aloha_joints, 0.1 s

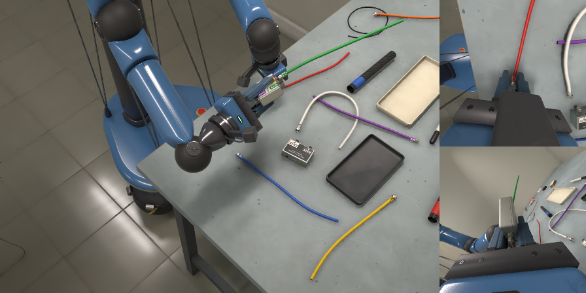R joints 20 25 48 94 -102 120, 568 -161 224, 16 98 12, 70 -3 -71, 24. L joints -34 19 65 -14 -86 104, 484 10 16, 9 22 -97, 93 -36 0, 19. Torso joints 775. Base. Camera 876 -720 932, -35 44 -83, 79 61 -1
[-0.587, 0.325, 1.129, -0.236, -1.509, 1.811, 0.21, 0.347, 0.439, 0.833, 1.634, -1.782, 2.089, 0.26, 0.775, 0.000, 0.000, 0.000]

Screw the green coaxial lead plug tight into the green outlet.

[-0.588, 0.309, 1.212, -0.239, -1.570, 1.793, 0.21, 0.347, 0.437, 0.838, 1.636, -1.782, 2.092, 0.01, 0.775, 0.000, 0.000, 0.000]
